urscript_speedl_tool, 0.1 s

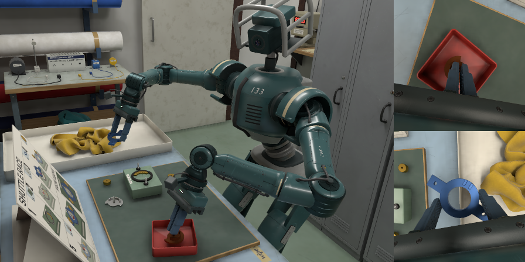R -279 547 1234, -31 92 -25, -60 2 80, 71. L -42 602 762, -35 91 -22, -54 0 84, 5. Base. Camera 659, 1 39 92, 100 -3 0

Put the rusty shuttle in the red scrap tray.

speedl(in_tool([0.000, 0.000, 0.000, 0.00, 0.00, 0.00]), a=5) # right
rq_move(114) # right
speedl(in_tool([-0.015, -0.001, 0.030, 0.00, 0.00, 0.00]), a=5) # left
rq_move(205) # left
set_base([0.000, 0.000, 0.00])
